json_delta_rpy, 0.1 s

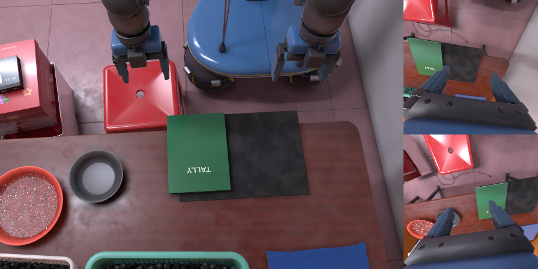R 472 -379 206, 14 4 -99, -3 100 4, 80. L 500 -42 218, 14 -4 -99, 4 100 -4, 94. Camera 903 -280 961, -35 2 -94, 6 100 0

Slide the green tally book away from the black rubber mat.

{"right": {"position": {"x": 18.6, "y": 11.7, "z": -5.1}, "rotation": {"roll": 1.4, "pitch": -3.8, "yaw": 0.4}, "grip": 0.79}, "left": {"position": {"x": 17.2, "y": -16.4, "z": -7.2}, "rotation": {"roll": -1.5, "pitch": -3.6, "yaw": -0.8}}}
